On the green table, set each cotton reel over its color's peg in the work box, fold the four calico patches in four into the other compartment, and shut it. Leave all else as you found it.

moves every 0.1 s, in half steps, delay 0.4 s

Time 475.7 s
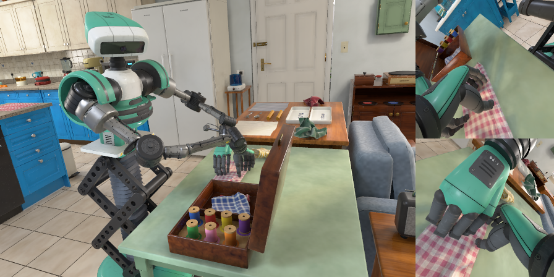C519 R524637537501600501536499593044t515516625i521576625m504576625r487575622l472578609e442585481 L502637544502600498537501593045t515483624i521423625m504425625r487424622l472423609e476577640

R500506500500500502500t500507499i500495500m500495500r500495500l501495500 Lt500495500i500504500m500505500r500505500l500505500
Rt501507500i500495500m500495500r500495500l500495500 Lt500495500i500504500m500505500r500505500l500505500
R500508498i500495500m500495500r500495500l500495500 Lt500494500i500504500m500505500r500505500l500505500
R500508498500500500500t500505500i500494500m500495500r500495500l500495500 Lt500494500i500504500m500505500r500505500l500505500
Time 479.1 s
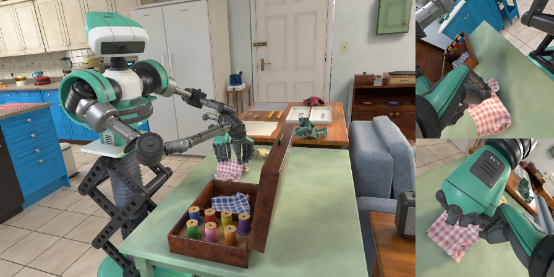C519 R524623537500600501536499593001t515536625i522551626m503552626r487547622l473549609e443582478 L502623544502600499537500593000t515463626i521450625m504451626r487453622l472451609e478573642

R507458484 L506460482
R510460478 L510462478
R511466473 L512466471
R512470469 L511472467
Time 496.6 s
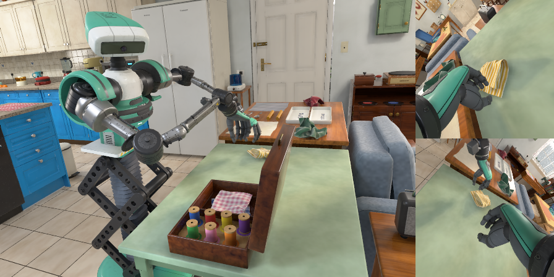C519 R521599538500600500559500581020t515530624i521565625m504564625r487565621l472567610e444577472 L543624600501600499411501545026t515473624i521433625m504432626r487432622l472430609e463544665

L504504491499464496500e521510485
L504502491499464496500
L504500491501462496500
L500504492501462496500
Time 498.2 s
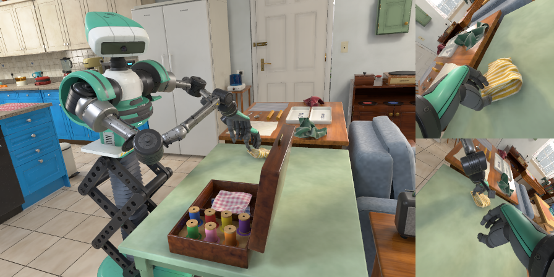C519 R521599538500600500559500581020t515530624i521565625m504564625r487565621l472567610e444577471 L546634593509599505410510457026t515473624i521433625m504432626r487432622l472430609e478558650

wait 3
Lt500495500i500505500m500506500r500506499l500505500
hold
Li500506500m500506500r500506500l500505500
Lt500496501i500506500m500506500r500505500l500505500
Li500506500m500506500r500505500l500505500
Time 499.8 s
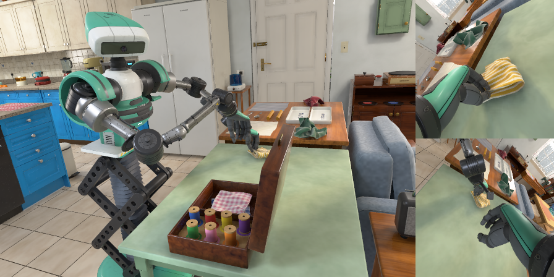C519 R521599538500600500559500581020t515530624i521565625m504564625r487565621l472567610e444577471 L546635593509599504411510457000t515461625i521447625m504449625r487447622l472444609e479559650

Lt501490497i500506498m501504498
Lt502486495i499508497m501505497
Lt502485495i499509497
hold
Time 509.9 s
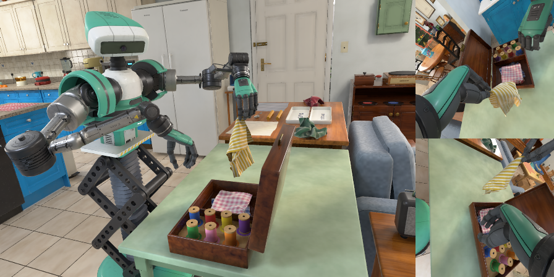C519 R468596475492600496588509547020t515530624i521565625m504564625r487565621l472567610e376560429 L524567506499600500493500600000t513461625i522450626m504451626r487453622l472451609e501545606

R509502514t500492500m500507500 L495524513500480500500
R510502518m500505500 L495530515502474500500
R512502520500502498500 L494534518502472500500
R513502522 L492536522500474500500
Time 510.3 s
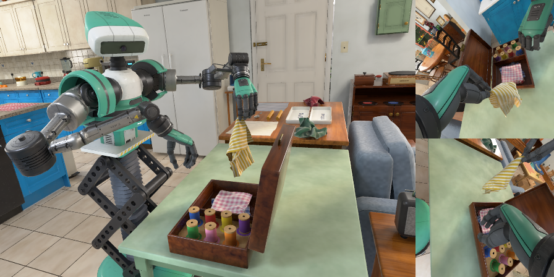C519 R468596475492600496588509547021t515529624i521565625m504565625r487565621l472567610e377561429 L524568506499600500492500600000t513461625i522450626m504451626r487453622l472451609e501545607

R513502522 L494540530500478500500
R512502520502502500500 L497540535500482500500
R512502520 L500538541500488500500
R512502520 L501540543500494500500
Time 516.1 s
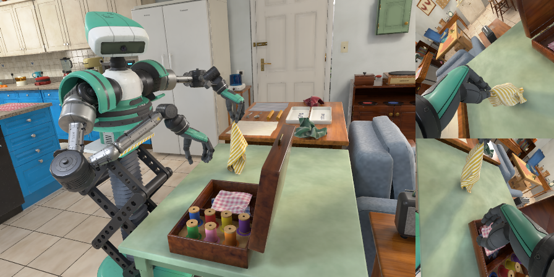C519 R480601494496600498590504544035t515521624i521572625m504572625r487572621l472574610e396579438 L523583556500600500406501533000t514461625i522450626m504452626r487453622l472451609e482548649

R488496480498498502500 L491466475500472500500
R488498480498498502500 L488468474502472500500e529484445
R488498480 L486472472502472500500e527474443
R488496480500498500500 L484478471500474500500e522468448
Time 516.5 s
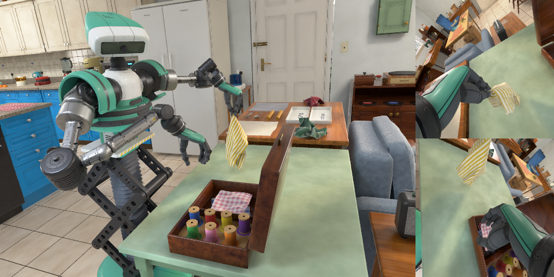C519 R478600490496600498589505545035t515521624i521572625m504572625r487572621l472574610e392576435 L521574551500600499401500514000t515461625i522449626m504452626r487453622l472451609e490547640

R488498480 L483482469500474500500e519466447
R488498482500498502500 L483484469500472500500e516454450
R488498480 L481490467500472502500e512444450
R488496480498498502500 L478492466500474502500e506434452
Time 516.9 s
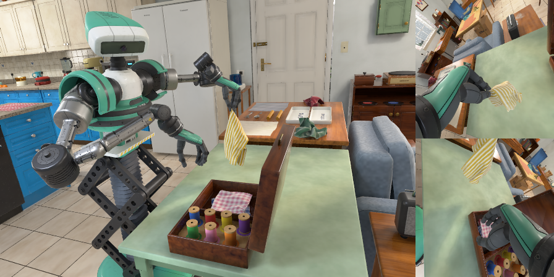C519 R475600485495600497589506546035t515521624i521572625m504572625r487572621l472574610e388573433 L519568546500600500400500493000t515461625i522449626m504452626r487453622l472451609e496544628

R486498481 L476494466500474500500e502436451
R488498480500498500500 L476496466500472500500e499444445
R488500480500498500500 L476500466500472500500e496450444
R490498480 L476498466500472500500e490450443
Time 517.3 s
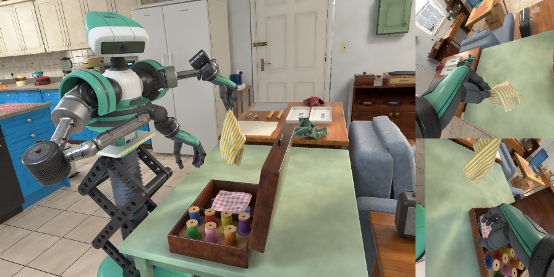C519 R473599481494600497588507547035t515521624i521572625m504572625r487572621l472574610e384569432 L515565539500600500404500474000t515461625i522449626m504452626r487453622l472451609e499535617

R488498480500498502500 L476498466500472500500e488454443
R488498480 L476498464500474500500e486460444
R488500480500498500500 L476500464500474500500e486470442
R489496478498498500500 L478496464500474500500e484472442
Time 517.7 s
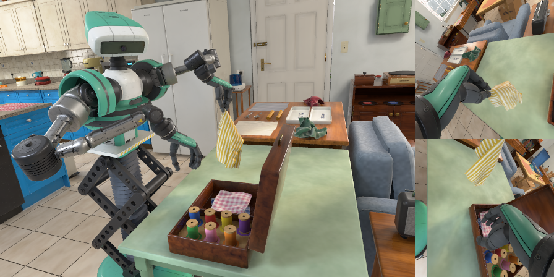C519 R470599477494600497587507548035t515521624i521572625m504572625r487572621l472574610e379564430 L510565532500600500411500455000t515461625i522449626m504452626r487453622l472451609e499522606

R488498480 L476500466500474500500e481472447
R488500482500498502500 L477500470498476502500m500504498e479476451
R490500484 L480500472498478500500e479476457
R493498487500498500500 L485498479500482500500e482482465
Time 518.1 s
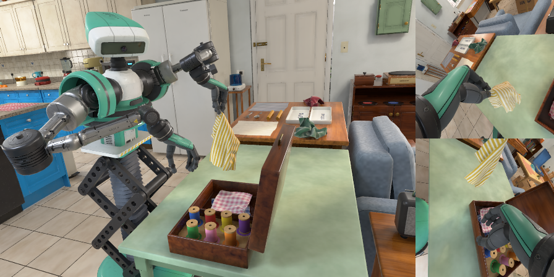C519 R468599473493600496587508549035t515521624i521572625m504572625r487572621l472574610e375559429 L505565524501600500421501438000t515461625i522449626m504452626r487453622l472451609e496514594

R494498491 L490498484500488500500e484484475
L494500493500494500500
hold
hold
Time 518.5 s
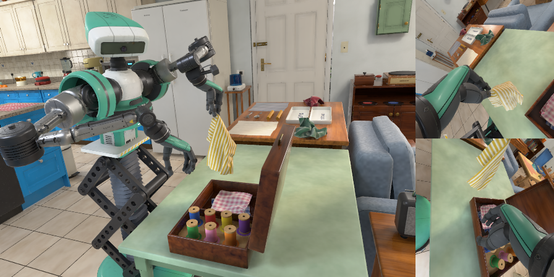C519 R466599469492600496586509550035t515521624i521572625m504572625r487572621l472574610e371553428 L501565518501600500433500426000t515461625i522449626m504453626r487453622l472451609e492509584

hold
hold
hold
hold
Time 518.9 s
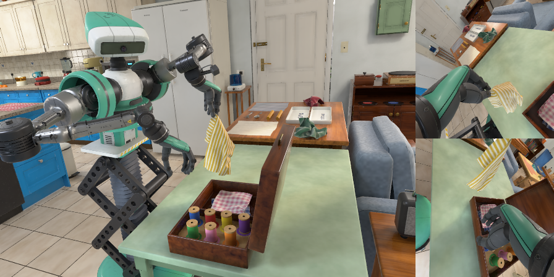C519 R465599468492600496586509551035t515521624i521572625m504572625r487572621l472574610e370549428 L500565516501600500437501423000t515461625i522449626m504453625r487453622l472451609e490507580

hold
hold
L500500500500498500500
hold
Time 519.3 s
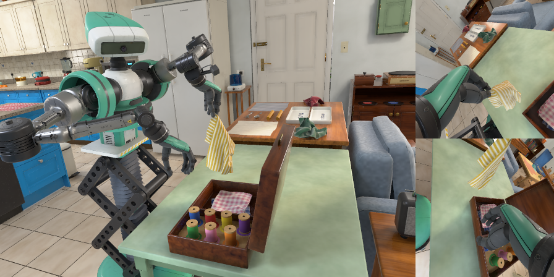C519 R465599468492600496586509551035t515521624i521572625m504572625r487572621l472574610e370550428 L500565516501600500436500423000t515461625i522449626m504453626r487453622l472451609e490507580

hold
hold
R503498505 L503510505e497490503
R508498510500502500500 L506524509e495486505
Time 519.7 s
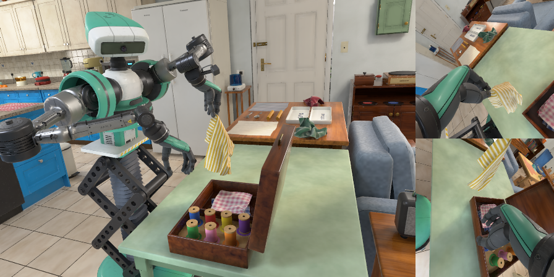C519 R465599468492600496586509551035t515521624i521572625m504572625r487572621l472574610e370550428 L500565516501600500437500422000t515461625i522449626m504453625r487453622l472451609e490507580

R512500516500504498500 L509536514e495486507
R514502517500504498500 L512546520e496488511
R516500519502504498500 L518548525e503498516
R517498521502504498500 L520546526
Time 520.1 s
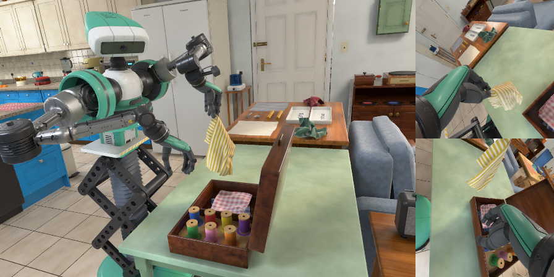C519 R466598469492600496586509551035t515521624i521572625m504572625r487572621l472574610e371550428 L500566517501600500437500422000t515461625i522449626m504453625r487453622l472451609e490506580

R517498521 L523540530
R515500523500504498500 L524538534
R515500521500504498500 L526538535
R515500521502504498500 L526536535
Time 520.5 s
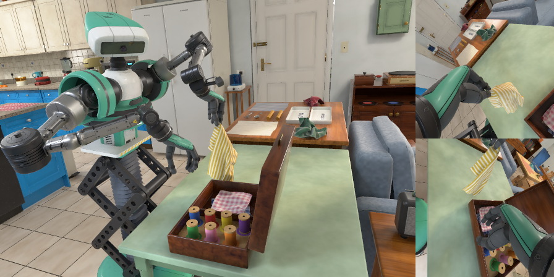C519 R469599472493600497587507548035t515521624i521572625m504572625r487572621l472574610e374558429 L503576521501600500437500422000t515461625i522449626m504453625r487453622l472451609e490504582

R517502521 L525536533
R515502521 L524536534
R515502521500502498500 L526536535
R515502521 L526536535
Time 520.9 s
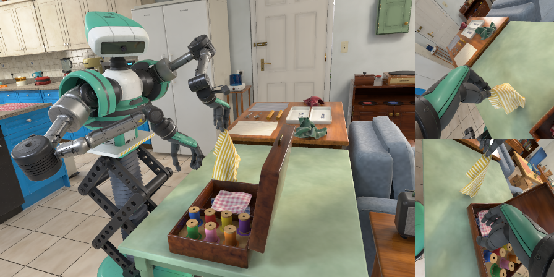C519 R472599477495600497589506546035t515521624i521572625m504572625r487572621l472574610e379564430 L509584528500600500437500422000t515461625i522449626m504453625r487453622l472451609e493508587

R515502523502502498500 L526538535
R515504523 L526538535
R513504522 L526536535
R513504522500502500500 L524536534
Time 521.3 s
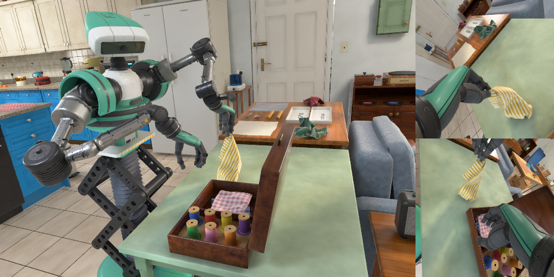C519 R475599481496600498589505544035t515521624i521572625m504572625r487572621l472574610e384569432 L514592535500600500437500422000t515461625i522449626m504453625r487453622l472451609e495511593

R515504521 L524536536
R515504521 L526536535
R515504521502500498500 L528534537
R513504522 L528532537e507526533
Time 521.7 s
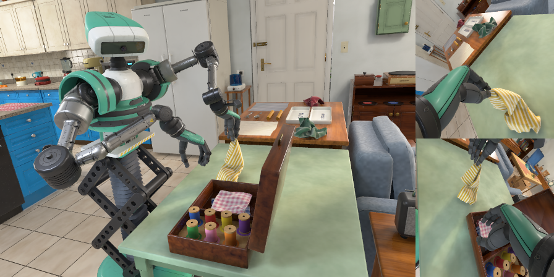C519 R478600486496600498590504544035t515521624i521572625m504572625r487572621l472574610e389574434 L519600543500600500437500422000t515461625i522449626m504453625r487453622l472451609e497515598

R513504522500502498500 L528530537500502500500e505532536
R513502522 L529530539e505538542
R515504521 L531528540
R515504521502500498500 L531524540500502498500e500528537
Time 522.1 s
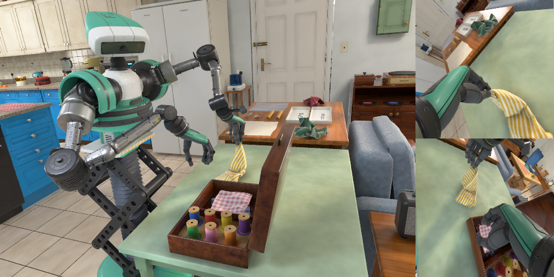C519 R481601491497600499590503543035t515521624i521572625m504572625r487572621l472574610e394577436 L525608550500600500437500422000t515461625i522449626m504453626r487453622l472451609e498518604

R515504521502502498500 L531524540e498526537
R513504522 L531524540500502500500e497526533
R513504522 L531524540500504500500e495528536
R515504521 L531524540e494532538
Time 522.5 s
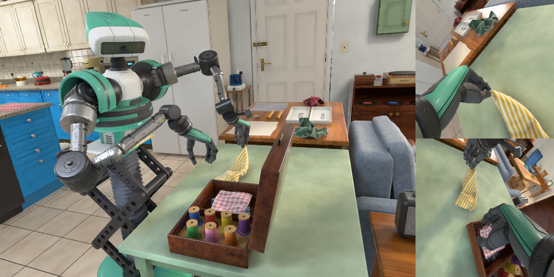C519 R484602495497600499591503542035t515521624i521572625m504572625r487572621l472574610e398580439 L531614558500600500436500423000t515461625i522449626m504453625r487453622l472451609e499525612

R515504521502502500500 L531524542e494524530
R515502521502502498500 L533522542500502498500
R513504522 L531524540500504498500
R513504522 L529524539
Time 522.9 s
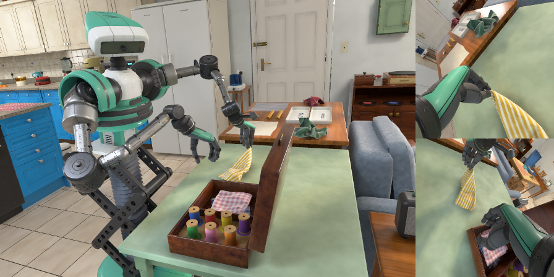C519 R487603500498600499591502542035t515521624i521572625m504572625r487572621l472574610e402582441 L538619567500600500434500425000t515461625i522449626m504453626r487453622l472451609e498531619

R512502520 L528520537500502500500
R512502518 L525520533500502500500e492522522
R509502512500502498500 L522516526
R506502509 L514510519
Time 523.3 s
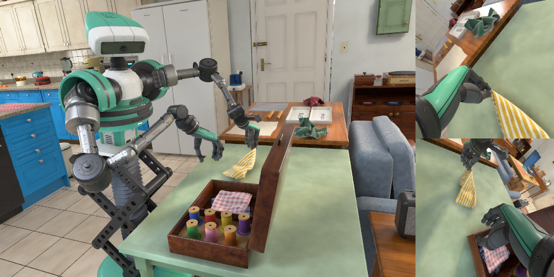C519 R490604504499600500591501541035t515521624i521572625m504572625r487572621l472574610e407585444 L545624576500600500433500426000t515461625i522449626m504453626r487453622l472451609e497535625

R501500506 L508502510
R500500502
hold
hold
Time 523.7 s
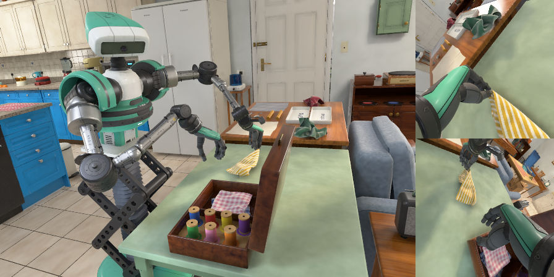C519 R493605508500600500592500540035t515521624i521572625m504572625r487572621l472574610e410586447 L550628582500600500432500427000t515461625i522449626m504453626r487453622l472451609e496539629

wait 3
R504504511500502500500t500503500i500499500m500499500r500498500l500498500
R511510524500506500500t501507499i500497500m500498500
R518516537502510500500t500502500i500499500m500499500
R522518546502512498500t500505499i500497499m500498499
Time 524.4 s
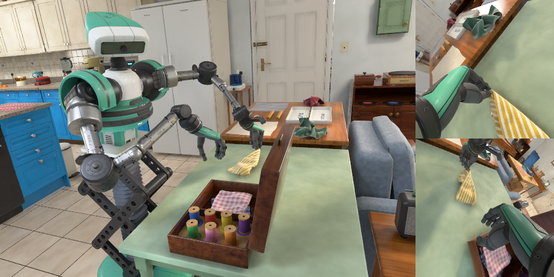C519 R493605508500600500592500540035t515521624i521572625m504572625r487572621l472574610e411586447 L550628583500600500432500427000t515461625i522449626m504453626r487453622l472451609e495539629

R525520550500514498500t500498500i499500500m500499500
R525520552500514498500
R523520552500512500500t500497501i500501501
R523522550500512498500
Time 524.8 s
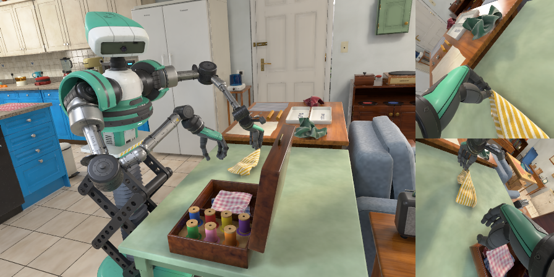C519 R496607514500600501594500535030t515526624i521570625m504571625r487571621l472573610e413588451 L550628583500600500432500427000t515461625i522449626m504453626r487453622l472451609e495539629

R523522550500514498500
R523522550502514498500
R525522550502514498500
R524526548500514498500
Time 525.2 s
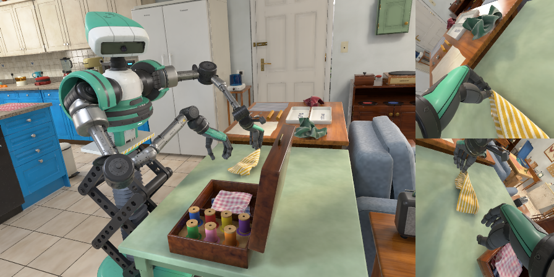C519 R501612525500600500597500526031t515524624i521570626m504570625r487571621l472573610e420592460 L550628583500600500432500427000t515461625i522449626m504453626r487453622l472451609e495539629

R522530546500514500500
R519534543500514500500
R518534537500514498500
R515532532500514498500
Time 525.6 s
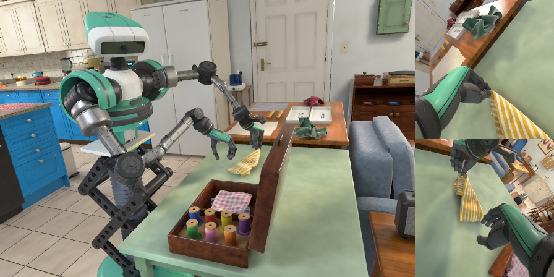C519 R506617535501600501599499516031t515524625i521570626m504570625r487571621l472573610e426595470 L550628583500600500432500427000t515461625i522449626m504453626r487453622l472451609e495539629

R511526524500512500500
R508518519500508500500
R504508509
hold
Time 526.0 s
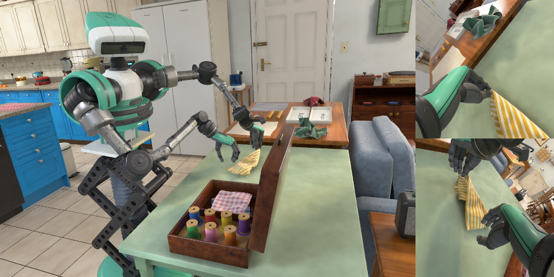C519 R510624544501600500600499506031t515524625i521570626m504570625r487571621l472573610e429596480 L550628583500600500432500427000t515461625i522449626m504453626r487453622l472451609e495539629

hold
hold
R500500500
hold
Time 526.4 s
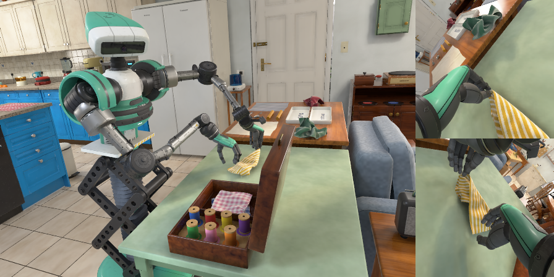C519 R512627547501600500600499501031t515524625i521570626m504570625r487571621l472573610e430597485 L550628583500600500432500427000t515461625i522449626m504453626r487453622l472451609e495539629

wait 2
R504514501500504500500
R507528503500508500500
R507536505500510500500
R507532505500510500500
R505520503
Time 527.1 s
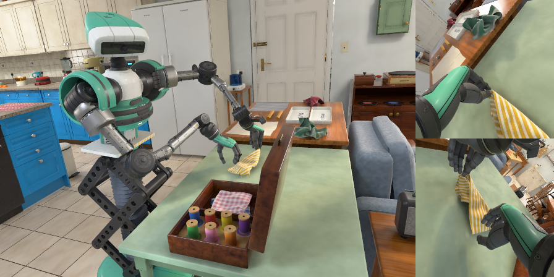C519 R512627547501600500600499501031t515524625i521570626m504570625r487571621l472573610e430597485 L550628583500600500432500427000t515461625i522449626m504453626r487453622l472451609e495539629

hold
hold
hold
R498500500
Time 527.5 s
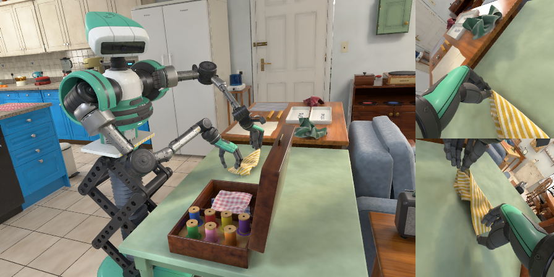C519 R513634548501600500600499495031t515524625i521570626m504570625r487571621l472573610e430598488 L550628583500600500432500427000t515461625i522449626m504453626r487453622l472451609e495539629

R500502500
R500504500
R500506500
hold
R500504500
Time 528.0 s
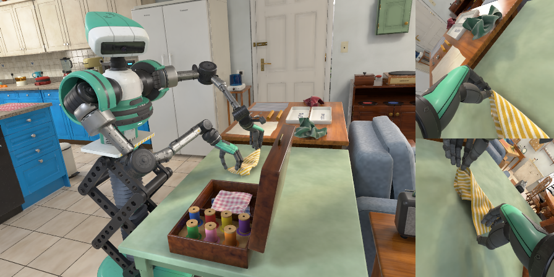C519 R513635548501600500600499494031t515524625i521570626m504570625r487571621l472573610e429598488 L550628583500600500432500427000t515461625i522449626m504453626r487453622l472451609e495539629

R500504500
R500506500
R500506500
R500506500
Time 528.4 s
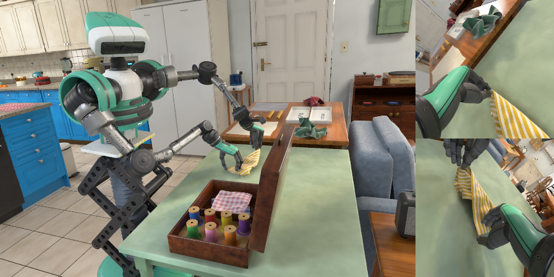C519 R514636548501600500600499494031t515524625i521570626m504570625r487571621l472573610e429598488 L550628583500600500432500427000t515461625i522449626m504453626r487453622l472451609e495539629

R500504500
R498506498
hold
hold
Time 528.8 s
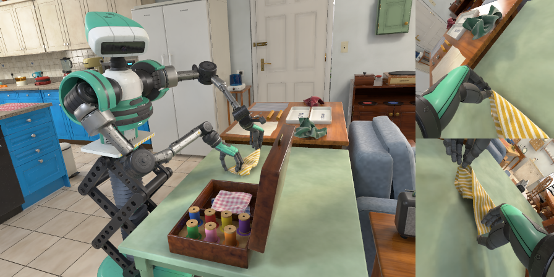C519 R514637548501600500600499494031t515524625i521570626m504570625r487571621l472573610e429598488 L550628583500600500432500427000t515461625i522449626m504453626r487453622l472451609e495539629

R500504500
Ri500500499
hold
L500500500
hold
Rt500506500i500497501m500495500r500495500l500496500
R500506498500500502500
Ri500496500m500495500r500495500l500495500
Rt500507500i500494500m500495500r500495500l500495500
Rt500506500i500494500m500495500l500494500
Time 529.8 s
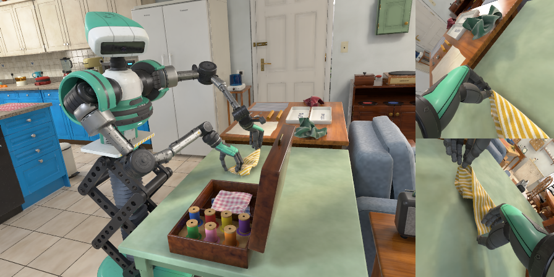C519 R514637548501600500600499494031t515524625i521570625m504570625r487571621l472573610e429598488 L550628583500600500432500427000t515461625i522449626m504453626r487453622l472451609e495539629

Rt500507499i500495500m500495500r500495500l500494500
Rt500509499i500494500m500495500r500495500l500494500
Rt500509499i500494500m500495500r500495500l500494500
R500504500i500494500m500495500r500495500l500494499
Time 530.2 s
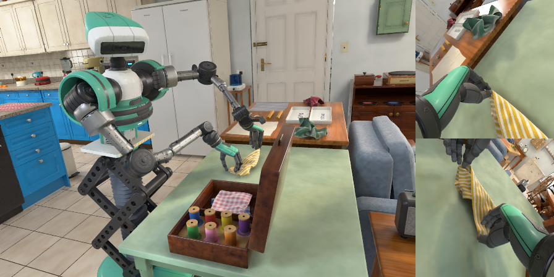C519 R513637548500600500600500494022t515527625i521565626m504563625r487564621l472567610e429598488 L550628583500600500432500427000t515461625i522449626m504453626r487453622l472451609e495539629

R498506500t500505500i500493500m500495500r500495500l501493499
Rt500505500i500493499m500495500r500495500l501494500
Rt500506500i500492498m500494500r500495500l500495500
Rt500507499m500494499r500495500l500496500
